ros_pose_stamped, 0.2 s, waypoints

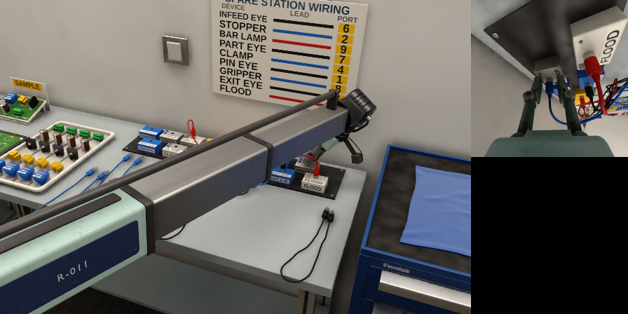R 1027 -231 52, 16 48 -86, -95 32 0, 28. Base. Camera -130 -475 753, 79 33 -52, 39 -92 1
pose: {position: {x: 1.0267, y: -0.2307, z: 0.0524}, orientation: {x: -0.562, y: 0.785, z: 0.151, w: 0.212}}
gripper: {position: 0.0276}
base: {forward: 0.0000, left: 0.0000, turn_left: 0.000}

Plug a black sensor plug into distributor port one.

pose: {position: {x: 1.0251, y: -0.2356, z: 0.0724}, orientation: {x: -0.562, y: 0.785, z: 0.151, w: 0.212}}
